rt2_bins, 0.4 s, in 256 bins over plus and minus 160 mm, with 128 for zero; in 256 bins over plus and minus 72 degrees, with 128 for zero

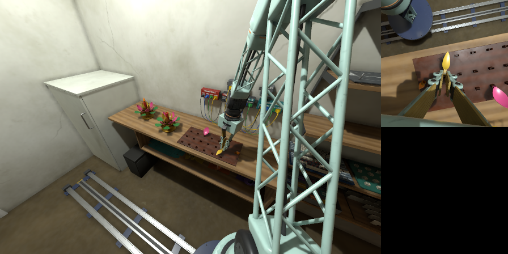R 561 -241 60, 2 1 -100, 92 38 3, 8. Base. Head -20 37. Camera 62 181 682, 75 -27 -60, -34 -94 0

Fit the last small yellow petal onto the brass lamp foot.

0 132 54 131 129 130 105 244 128 128 128 128 128
